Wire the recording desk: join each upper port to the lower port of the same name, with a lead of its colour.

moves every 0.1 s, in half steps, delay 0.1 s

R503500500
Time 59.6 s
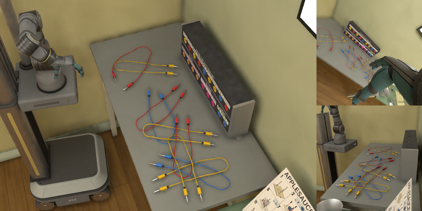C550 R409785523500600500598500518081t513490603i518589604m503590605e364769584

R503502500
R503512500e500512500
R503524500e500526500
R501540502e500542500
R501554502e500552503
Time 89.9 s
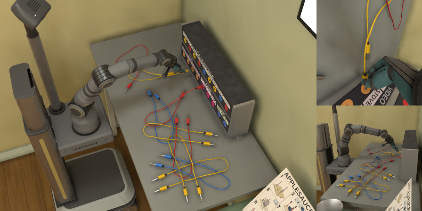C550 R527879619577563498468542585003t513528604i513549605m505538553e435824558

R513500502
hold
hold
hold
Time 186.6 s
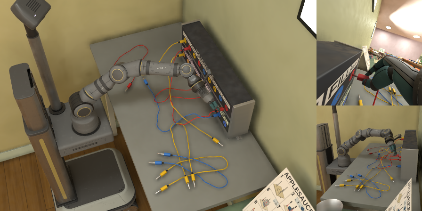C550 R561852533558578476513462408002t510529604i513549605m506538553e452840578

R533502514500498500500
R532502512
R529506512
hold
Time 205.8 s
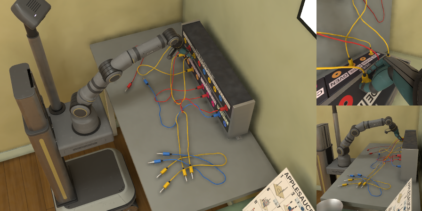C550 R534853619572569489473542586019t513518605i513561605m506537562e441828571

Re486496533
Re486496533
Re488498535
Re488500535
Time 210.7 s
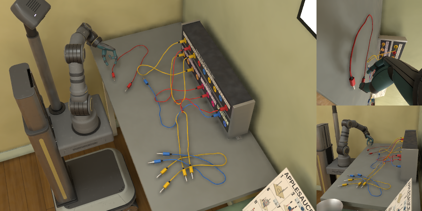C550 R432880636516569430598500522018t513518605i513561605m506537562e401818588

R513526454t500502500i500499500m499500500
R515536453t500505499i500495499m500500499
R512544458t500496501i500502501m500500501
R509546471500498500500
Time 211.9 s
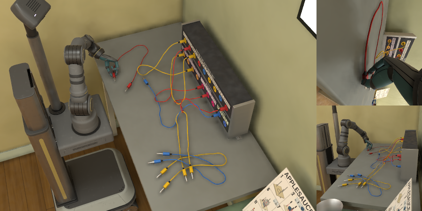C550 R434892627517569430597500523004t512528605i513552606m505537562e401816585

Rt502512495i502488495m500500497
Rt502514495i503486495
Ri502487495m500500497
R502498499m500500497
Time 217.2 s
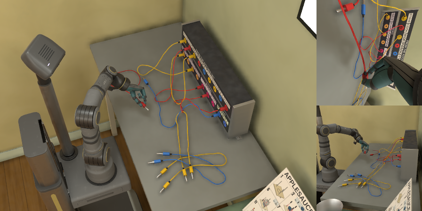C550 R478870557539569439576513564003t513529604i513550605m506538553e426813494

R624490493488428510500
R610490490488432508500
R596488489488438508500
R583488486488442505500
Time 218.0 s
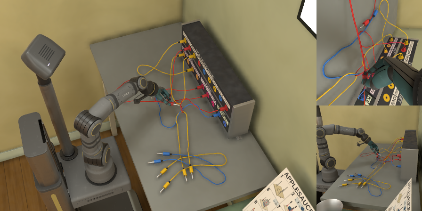C550 R508867555566567465520529594003t513529604i513550605m506538553e427814485

R554492485489456499500e525502492
R553496488489458499500
R556504491489460499500
R557510496490464501500
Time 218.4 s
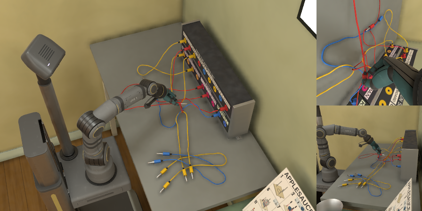C550 R517866553572565477499534594003t513529604i513550605m506538553e431814484

R560514499492468499500
R555518503493474498500
R549516502495478497500
R539514503497484497500
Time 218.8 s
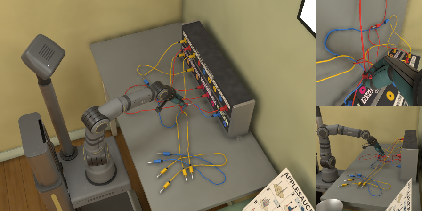C550 R525868554575565486483538591003t513529604i513550605m506538553e434814490

R533508501497488497500e486504581
R531510505497490497500e490508583
R538516507497490497500
R550530512497488500500
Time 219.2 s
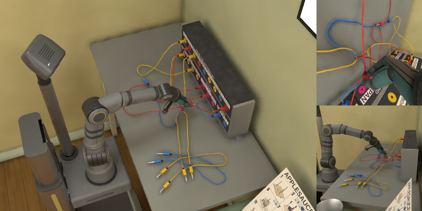C550 R530870554577564490478540589003t513529604i513550605m506538553e433814502

R561540516497486500500
R564544516497486500500
R558542516499488498500
R545534512
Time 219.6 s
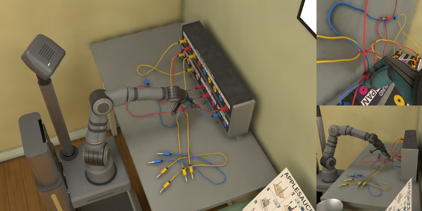C550 R539875557577563494472542586003t513529604i513550605m506538553e437818516

R531526508500494500500
R518516506
R513510502
hold
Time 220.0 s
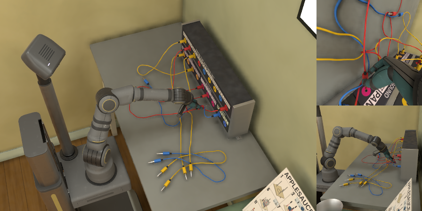C550 R544879558577563497469542585003t513529604i513550605m506538553e442821521

R504502499
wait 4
R500500500
hold
hold
R503498500500500503500
R507496502498498507500
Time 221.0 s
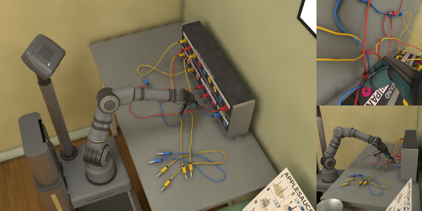C550 R544880558578563497469542585003t513529604i513550605m506538553e443822521

R511494504497498508500
R512496505
R515498505
R515500505
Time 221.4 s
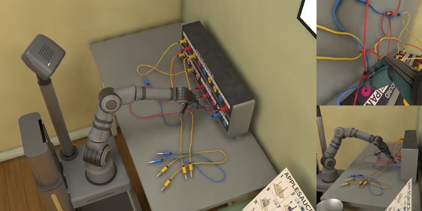C550 R545879559575566497467542585003t513529604i513550605m506538553e445823523

R517500504
R517500504
R517500504
R517500504
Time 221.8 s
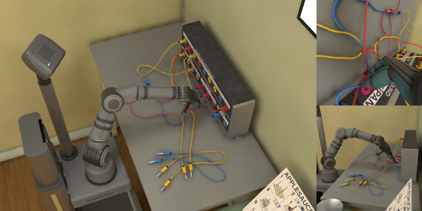C550 R547879560575566496467542584003t513529604i513550605m506538553e447825524

R514500504
hold
hold
hold
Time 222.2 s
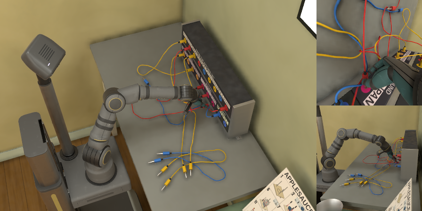C550 R549879561575566497467542584003t513529604i513550605m506538553e449826525

hold
R497500497
R493500495
R485498492e483492496
R478496490e478488493
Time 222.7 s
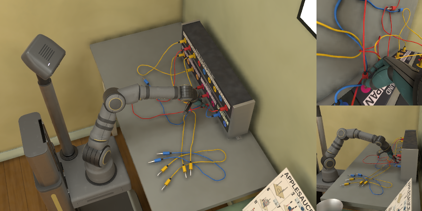C550 R549879561575566497467542584003t513529604i513550605m506538553e448826525

R467490486
R462480483
R463468485
R468458488
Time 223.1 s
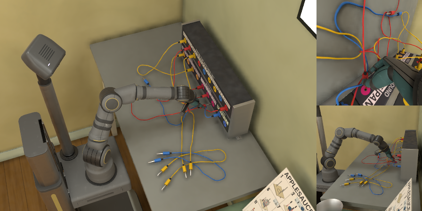C550 R545878559575566497467542584003t513529604i513550605m506538553e444823523

R479460491
R488468495
R495480497
hold
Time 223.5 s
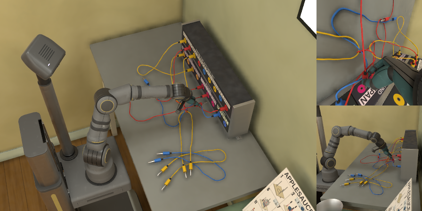C550 R540872558575566497467542585003t513529604i513550605m506538553e441820519

hold
hold
hold
R507498502
R514496504
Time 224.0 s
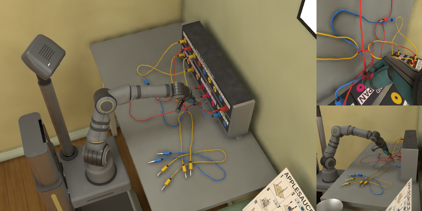C550 R540871557575566497467542584003t513529604i513550605m506538553e440820519

R525498507
R531504508
R528518508
R520530504
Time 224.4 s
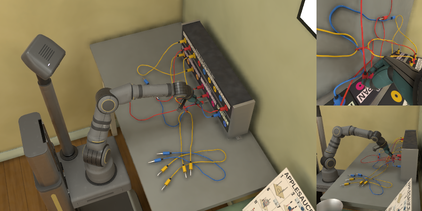C550 R543871558575566496467542584003t513529604i513550605m506538553e443821521

R511536501
R506536500
R503528500
R502520499
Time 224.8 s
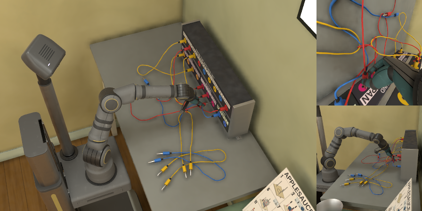C550 R545876559575566497467542584003t513529604i513550605m506538553e445823523

Re499504508
hold
R500502500
hold
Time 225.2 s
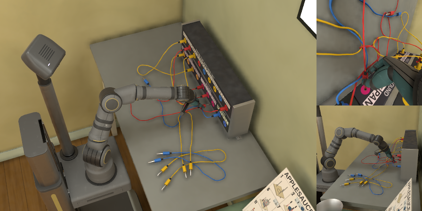C550 R545878559575566497467542585003t513529604i513550605m506538553e445824524

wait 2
R502500499
R503504497502498496500
R504506499502496493500
R507506499
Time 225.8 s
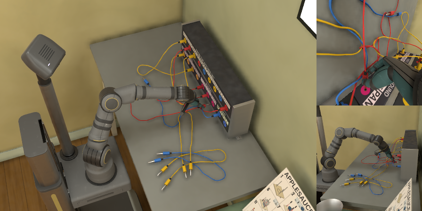C550 R545878559575566497467542584003t513529604i513550605m506538553e445824524

R511502501
R513500502502498499500
R514500504
R515500505
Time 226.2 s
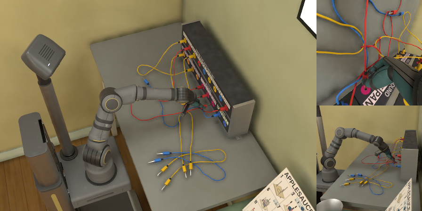C550 R547879559577564498467542584003t513529604i513550605m506538553e446824524

R514500504
R515500505
R514498504
hold
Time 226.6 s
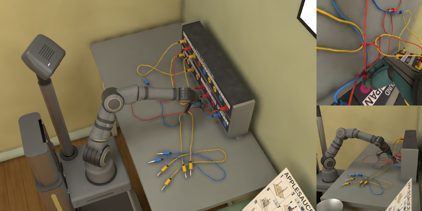C550 R549879560577564499466542584003t513529604i513550605m506538553e447825525

hold
R503500500
R502500499
hold
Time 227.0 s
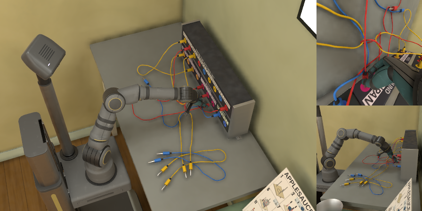C550 R550879561577564499466542584003t513529604i513550605m506538553e448826525

hold
R506500500t502521492i503481492
R514500504t503528487i505474487
R522500507i503473486
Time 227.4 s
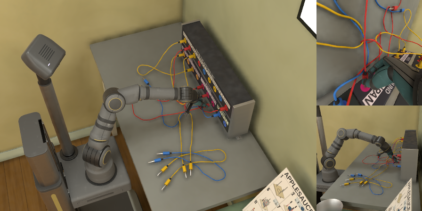C550 R550879561577563499466542584002t513529604i516550605m506538553e449826525

R528502511t503527486i497475486
R532500512i502473486
R533500511
R530500511
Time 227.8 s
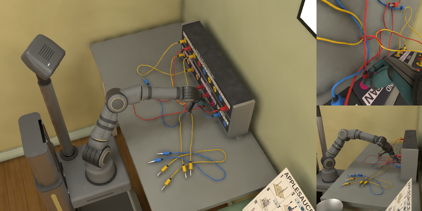C550 R553879562577564499466542584001t512530604i514550605m506538553e451828527

R528500508
R521500506
hold
hold
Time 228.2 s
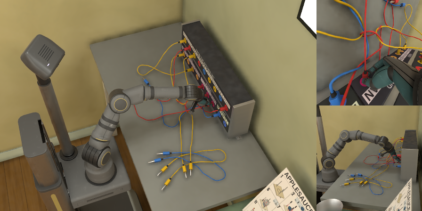C550 R555879563577564499466542584001t513530604i514550605m506538553e454830528

hold
R503500500
R495500497
R493500495
R495500497
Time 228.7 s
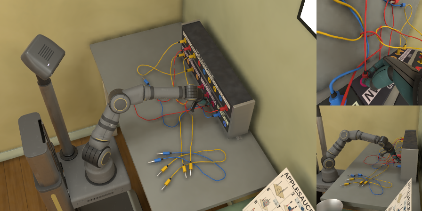C550 R555879562577564499466542584001t512530604i514550605m506538553e454830527

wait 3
Rt505521491i504479490
Rt501507498i501492498
Rt500499500i500501500
Rt500499500
Rt500499500i500502500
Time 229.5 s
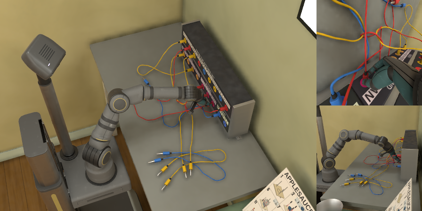C550 R555879562577564499466542584003t511529604i513551606m506538553e453829527

Rt500499500i500502500
Rt501494500i500506500m500500501
Rt502489500i500508500m500501503
Rt502491500i500506500m500499505
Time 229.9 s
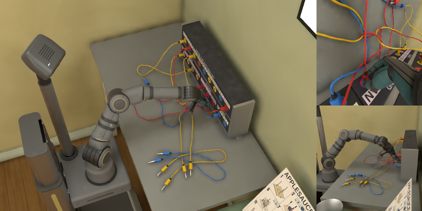C550 R554879562577564499466542584009t511525604i513556606m506538553e453829527

Rt501495500m500500505
Rm500500505
Rm500499504
R499498498m500499503
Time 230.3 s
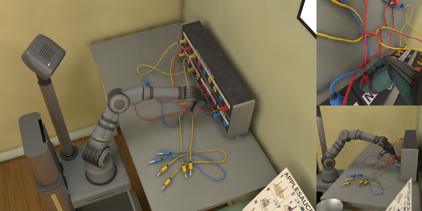C550 R554879562577564499466542584019t512518604i513560606m506538559e453829527

R490492495500502500500m499499503
R478482490500504500500
R452462481503510500500
R430446474504518502500
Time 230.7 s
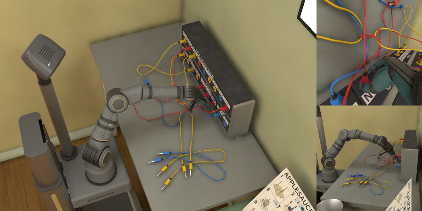C550 R553878562577564498467542585018t512518604i513560606m505537562e451828526

R414436468507526502500
R413438470507532502500e410448438
R423446472507532502500
R435454477505530503500
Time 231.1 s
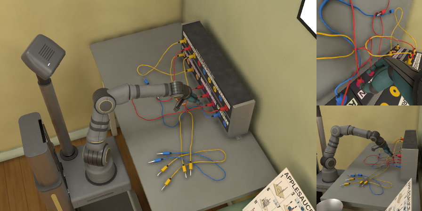C550 R540868557576564490478539589018t512518604i513560606m505537563e439820519

R449464481505526503500
R459472483504522502500
R464478486504520502500
R465478488504520502500
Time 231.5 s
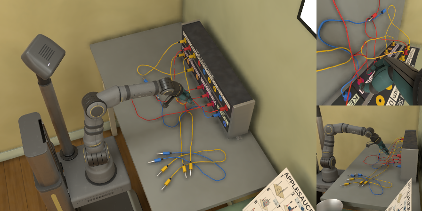C550 R532863554574565482491537593018t512518604i513560606m505537563e431815510

R454470484504526502500
R443458480506532500500
R440454480507532499500
R446456483509528498500
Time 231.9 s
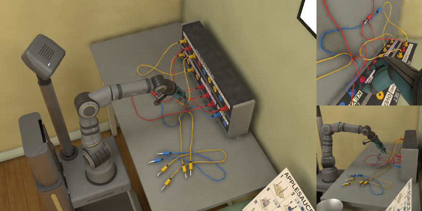C550 R525859551570566473503535594018t512518604i513560606m505537563e423815510

R465470488506520498500
hold
R495494497
hold
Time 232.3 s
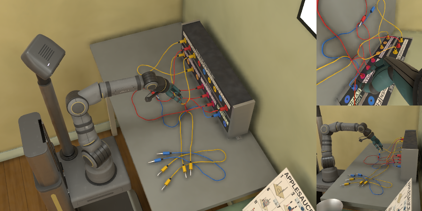C550 R519854550568566468513532594018t512518604i513560606m505537563e412818515

hold
hold
Re505496490
Re512490474
Re519484457
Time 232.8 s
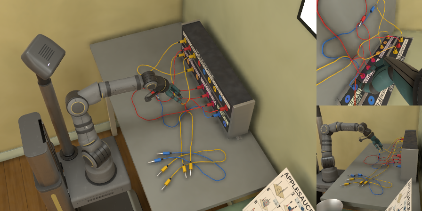C550 R519854550568566468514532594018t512518604i513560606m505537563e412818515

Re522482449
Re525484447
Re525486449
hold
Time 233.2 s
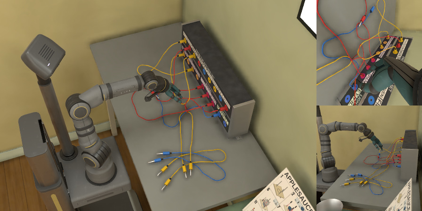C550 R519854550568566468514532594018t512518604i513560606m505537563e415816508

hold
hold
hold
R502500499
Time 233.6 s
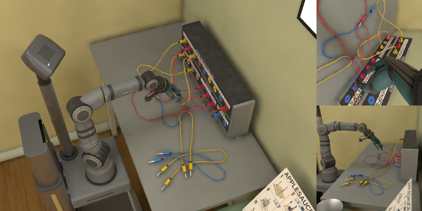C550 R519854550568566468514532594018t512518604i513560606m505537563e417815504

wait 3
R503502497500502503500
R503508495498504504500
R505516488497510505500
R507524481495516507500
R509532474495522510500
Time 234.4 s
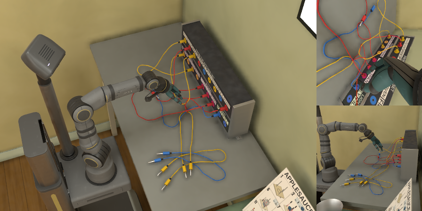C550 R519855549566567465516533593018t512518604i513560606m505537563e417815504

R511540467494528511500
R513548460492534512500
R513554451492540512500e521500519
R515556444492546512500e523502520
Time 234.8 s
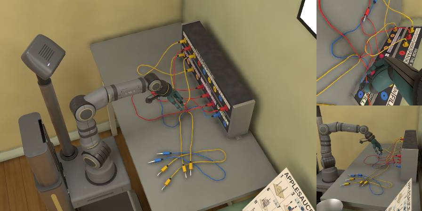C550 R520862543556569454527537589018t512518604i513560606m505537563e420815505

R515558437491550511500
R515560432492556509500
R515558426491558508500e535502512
R516556423493562504500e538502507
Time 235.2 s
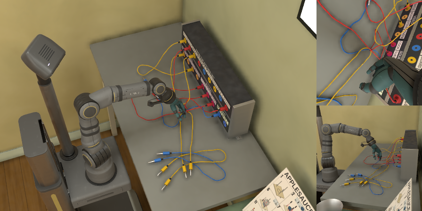C550 R522871534538569438547543577018t512518604i513560606m505537563e423815508

R516550420494562500500e540500500
R514544419495564494500e538502499
R514536422495562488500e536500496
R514530422497562484500e535500491
